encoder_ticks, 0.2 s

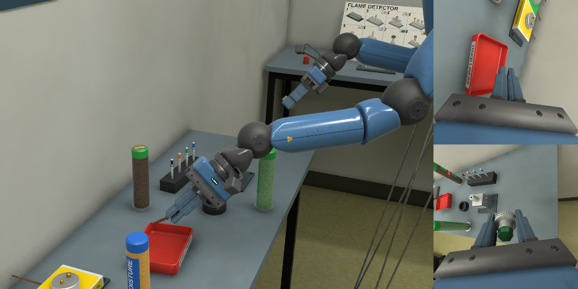R joints -11 -26 130 0 -59 -152, 422 -150 172, 69 14 -71, -16 -93 -33, 37. L joints 6 23 61 -14 -35 -91, 726 320 96, 73 22 -64, 68 -15 72, 5. Torso joints 819. Camera 691 1225 651, -5 -91 -40, -100 4 3
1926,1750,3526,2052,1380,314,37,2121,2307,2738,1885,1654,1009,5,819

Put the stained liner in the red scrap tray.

1926,1750,3526,2052,1380,314,1,2121,2318,2684,1869,1695,1029,0,819
